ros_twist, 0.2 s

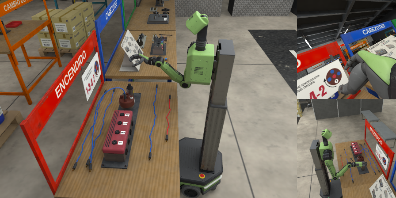R 573 -173 288, 81 51 -29, 58 -71 40, 49, tips 15 15 125, 21 79 126, 5 79 125, -13 79 122. Base. Camera 63 1440 1149, 19 -79 -59, -98 -21 -3

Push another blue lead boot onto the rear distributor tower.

twist: {linear: {x: 0.024, y: 0.009, z: -0.030}, angular: {x: -0.12, y: 0.10, z: -0.03}}
gripper: {position: 0.049}
thumb: {thumb_x: 0.000, thumb_y: 0.000, thumb_z: 0.000}
index: {index_x: 0.000, index_y: 0.000, index_z: 0.000}
middle: {middle_x: 0.000, middle_y: 0.000, middle_z: 0.000}
ring: {ring_x: 0.000, ring_y: 0.000, ring_z: 0.000}
cmd_vel: {linear: {x: 0.000, y: 0.000}, angular: {z: 0.00}}
